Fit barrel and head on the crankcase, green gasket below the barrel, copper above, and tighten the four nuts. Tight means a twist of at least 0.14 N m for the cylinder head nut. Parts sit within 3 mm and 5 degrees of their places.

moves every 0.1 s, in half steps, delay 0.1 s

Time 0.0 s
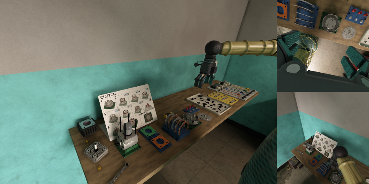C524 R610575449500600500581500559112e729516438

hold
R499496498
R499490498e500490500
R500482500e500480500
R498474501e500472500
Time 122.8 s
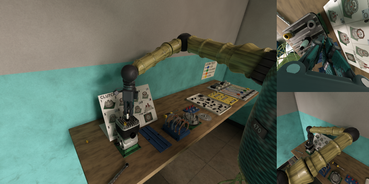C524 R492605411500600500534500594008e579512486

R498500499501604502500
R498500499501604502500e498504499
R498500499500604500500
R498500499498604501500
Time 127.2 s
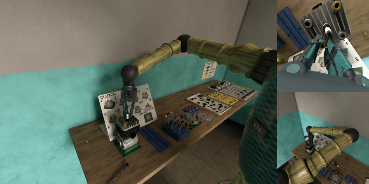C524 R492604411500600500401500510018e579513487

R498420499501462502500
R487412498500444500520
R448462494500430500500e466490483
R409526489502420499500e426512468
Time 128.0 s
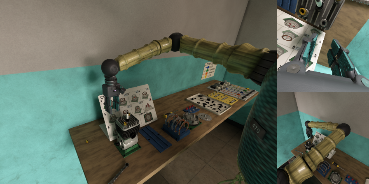C524 R464602409501600500443500418038e559513476

R407554488501412502500
R403556489501412502500
R403556489501414502500
R405556491501416502500
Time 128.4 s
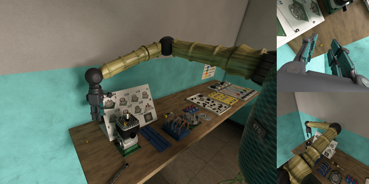C524 R443613407501600500506500400038e543520465

R412566491501418502500e437554442
R426584491501422502500
R448600494501428502500
R477598499501440504500
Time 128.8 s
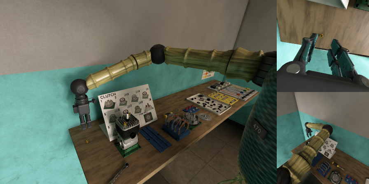C524 R427630406501600499561499421038e530532452

R496588499501456504500
R502566499501474502500
R502544499501488502500
R499520498
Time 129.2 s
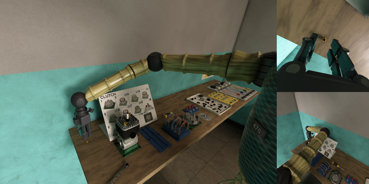C524 R426645406500600500578500437038e529540449

hold
R502500499
hold
hold
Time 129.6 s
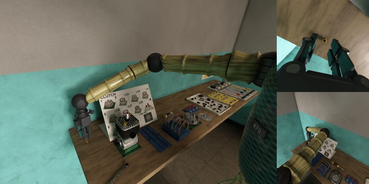C524 R426646406499600500578500437038e529541449

R503510497500478500486
R505520496500456500500
R505526496502448499500
R504526499502448499500
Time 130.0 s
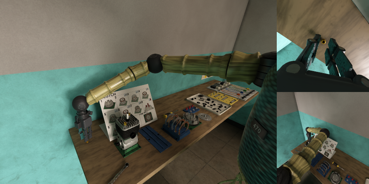C524 R427650405500600500592500460025e528543448

R502530499500466500500e501524496
R500530500
R502520499
hold
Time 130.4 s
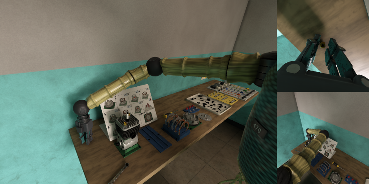C524 R427656405500600500597500474024e528547447

hold
hold
R500500500500500500476
hold
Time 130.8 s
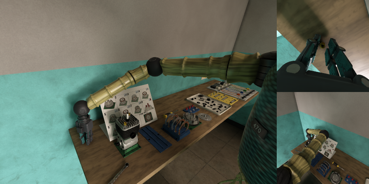C524 R428656405500600500597500474022e528547447

hold
hold
hold
hold
R499484498
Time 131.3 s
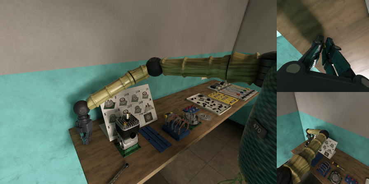C524 R428656405500600500597500474008e528547447

R499454498
R500418500
R500390500
R504378499499488498500
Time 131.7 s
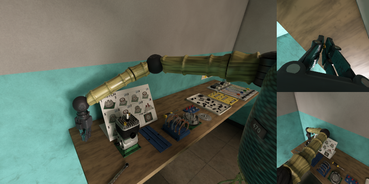C524 R427643405499600500597501474008e530537451

R508374498499466498500
R524380497499444498500e527444534
R549386496501426498500
R575404494501414498500
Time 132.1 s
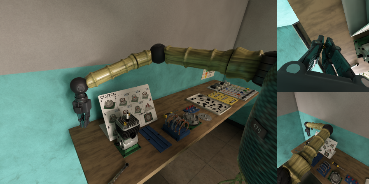C524 R431616405499600500600501505008e537524459

R596426492499406498500
R608444493499400498500
R612458492501400498500e573482558
R614462491501398498500e569488550
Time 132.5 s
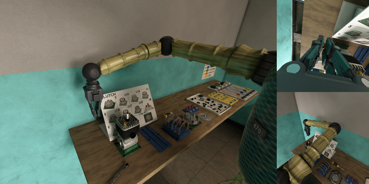C524 R453601403498600500571501570008e552516472

R614466491501400496500e573488549
R619464492501400496500
R621462491499400496500
R622460491499406496500
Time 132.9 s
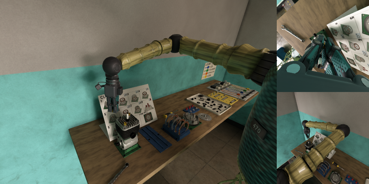C524 R475594402499600501513500599008e565514479

R622462491501416498500e580494539
R596492492501434498500
R555544494501456496500
R520572496499476496500
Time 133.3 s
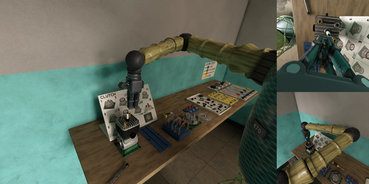C524 R501588400499600500450499587008e581513487

R502562499
R500536500500498500500
R504512499
hold
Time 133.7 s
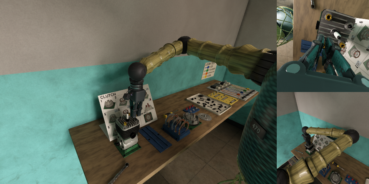C524 R502600400500600500444500583008e580517487

hold
R498500499
hold
hold
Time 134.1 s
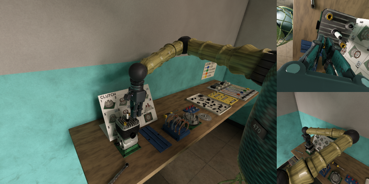C524 R502600400500600500444500583008e580517487

R499500498
hold
hold
hold
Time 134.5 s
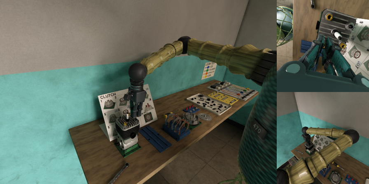C524 R502600399500600500444500583008e580517487

R502506499
R502514499
R502516499
R500512500
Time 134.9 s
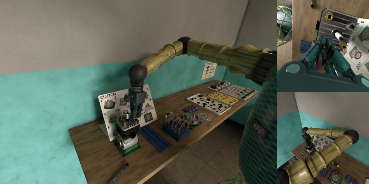C524 R502602400500600500444500583008e580517487

R502510499e503512503
R502508499500506500500
R502510499500542500500
R499510498500582500500
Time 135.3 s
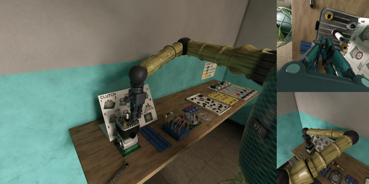C524 R502603400500600500456500590008e580519487

R499510498500600500500e501510502
R498504501500602500500e500510500
R498500501501602502500
R498500499501604502500
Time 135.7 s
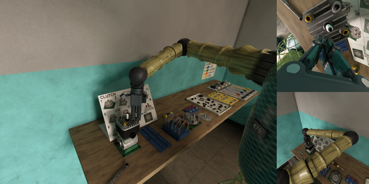C524 R503604400500600500530500595008e580520487

R496500499500602500500e501506502
R498500499499600502500
R498500499501602502500
R498500499500602500500e500510500
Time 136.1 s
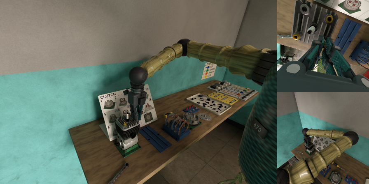C524 R503604400500600500589500546008e580520487

R496500499501600502500
R498500499501602502500
R498500501499602502500
R498500499501600502500e500508500
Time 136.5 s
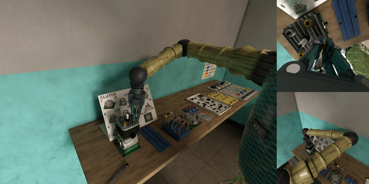C524 R503604400500600500598500480008e580521488

R498500499501602502500
R496500499499602502500
R496500499500602500500e503504503
R498500499501602502500
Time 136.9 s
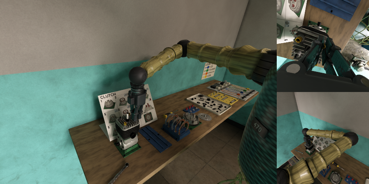C524 R503604400501600500547500412008e580522488

R498500499499600502500e507508504
R498500501499600502500
R498500499501602502500
R496500499501602502500e500508500
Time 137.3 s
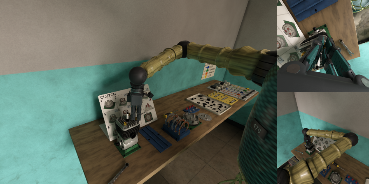C524 R503604400500600500472500404008e581523488

R496500499501602502500
R498500499501602502500
R498500501501600502500e502506501
R498500501501602502500
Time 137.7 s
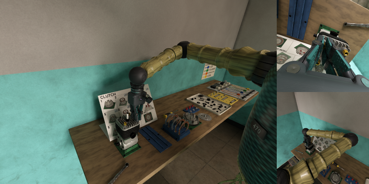C524 R503604400500600500418500442008e581524488

R498500499501602502500
R496500499501602502500e501508502
R496500499501592502500
R498500499501568502500
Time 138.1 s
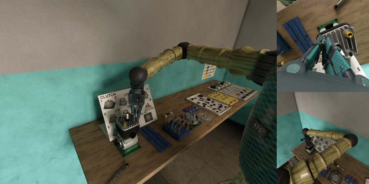C524 R503605400500600500403500523008e581526488

R498500501501542502500
R498500501501518502500
hold
hold
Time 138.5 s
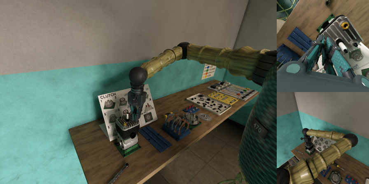C524 R503605400500600500409500542008e581526488

R496500499500500500510
hold
R498500499501498502500
hold
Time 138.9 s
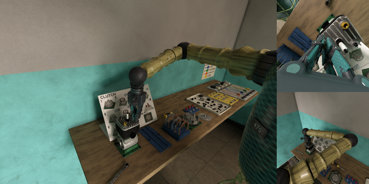C524 R503605400500600500409500542008e581526488

hold
hold
hold
R500498500
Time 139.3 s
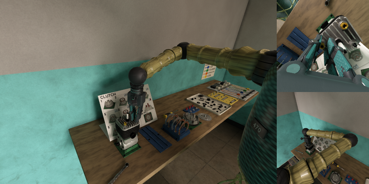C524 R502605399500600500409500541018e581526488

R500498500500496500500
R500496500500462500500
R499494498500422500500e500498500
R501492498500404500500
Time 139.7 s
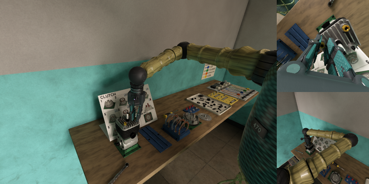C524 R502604400500600500401500513018e581525488

R502492499500400500500
R500494500500400500500e502496501
R499496498500400500500
R499498498502400499500
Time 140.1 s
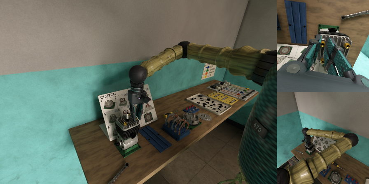C524 R502603400500600500420500440018e582524488

R499498498502400499500e495498497
R499500498500400500500
R499500498500400500500
R500498500500400500500e500496500
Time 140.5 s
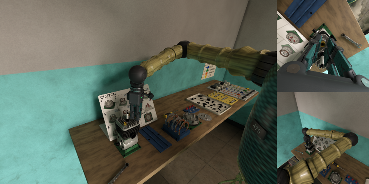C524 R502603400500600500484500401018e581523488

R499500498500400500500
R499500498500400500500
R501500498500400500500e500498500
R501498498500400500500
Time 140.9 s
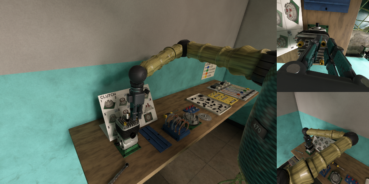C524 R502603399500600500557500418018e581522488

R500500500500400500500e502500501
R500498500502400499500
R500500500502402499500
R499498498500400500500e500500500
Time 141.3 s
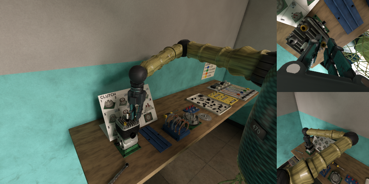C524 R502603400500600500596500471018e581521488

R499500498500400500500
R499500498500400500500
R499500498500400500500e500498500
R499498498502400499500
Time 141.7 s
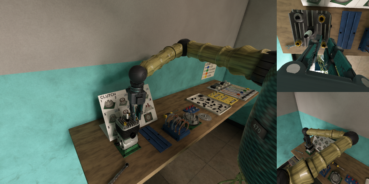C524 R502603399500600500584500554018e581521488

R501500498502400499500
R501500498500400500500e500500500
R501504498500400500500
R500508500500414500500
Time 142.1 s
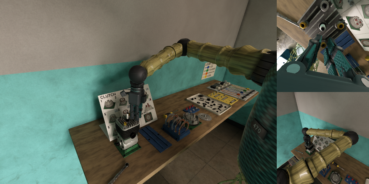C524 R502603399500600500523500597018e580520487

R498508501500436500500
R499506498500460500482
hold
hold
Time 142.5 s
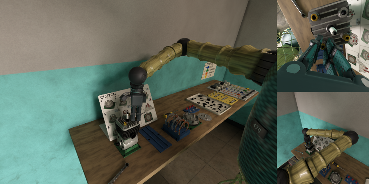C524 R502605399500600500490500600011e580519487

hold
hold
hold
R497498497501542502500e500510500
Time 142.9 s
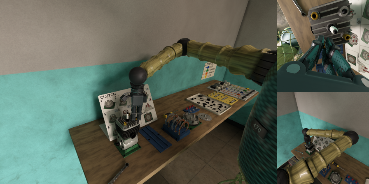C524 R503605400500600500490500600008e580519487

R497498497500586500500
R497498497500600500500
R497498497501602502500e500508500
R497498497501602502500
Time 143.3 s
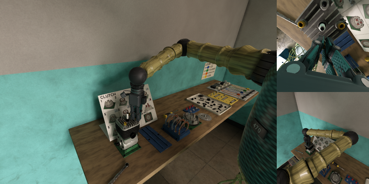C524 R503605400500600500556500583008e580521487

R497498497499602502500
R497498497499602502500
R497498497501602502500e498506499
R497498497501604502500
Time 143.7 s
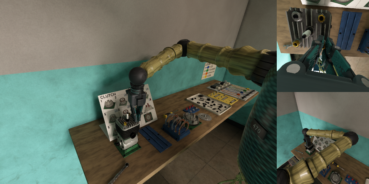C524 R503605400500600500598499521008e580522488

R497498497499602502500
R497498497499602502500e505508503
R497498497499602502500
R497498497499602502500
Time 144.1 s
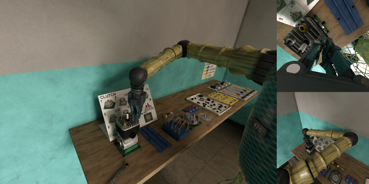C524 R503605400500600500589500455008e580523488

R497498497499602502500e499504498
R497498497499602502500
R497498497499602502500e502512499
R497498497501602502500
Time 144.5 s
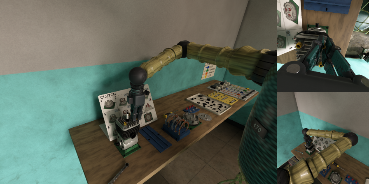C524 R503605400501600500525500403008e581524488

R497498497501604502500
R497498497499602502500
R497498497501602502500e500510500
R497498497501602502500
